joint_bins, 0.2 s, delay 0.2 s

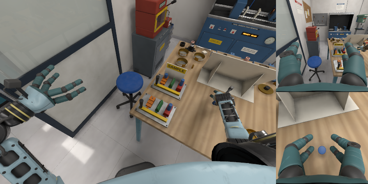R joints 0 30 22 64 -4 -39 137, 414 -684 66, 36 -62 -69, -87 -49 -1, 44, tips 19 -30 131, 19 30 131, -19 30 131, -19 -30 131. L joints -5 -8 20 143 -116 78 -134, 447 157 451, 73 -68 -7, -68 -73 -3, 112, tips 19 66 131, 19 -66 131, -19 -66 131, -19 66 131. Torso joints 908. Base. Camera 123 -19 749, 57 -14 -81, -24 -97 0

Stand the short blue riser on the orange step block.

129 127 128 124 126 131 129 79 128 128 128 128 128 128 128 128 128 128 128 128 128 128 128 128 128 128 128 255 128 128 128 128 128 128 128 128 128 128 128 128 128 128 128 128
